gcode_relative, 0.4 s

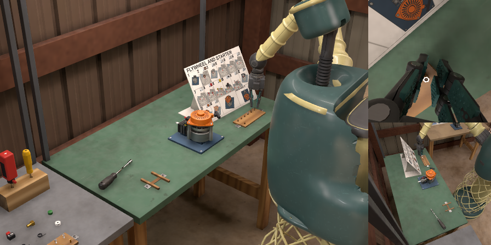R 622 -607 44, -1 0 -100, -88 -48 0, 17. Base. Camera -509 1472 1279, 53 -69 -50, -79 -61 0

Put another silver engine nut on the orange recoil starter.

G91 G1 X0.2 Y0.5 Z-10.1
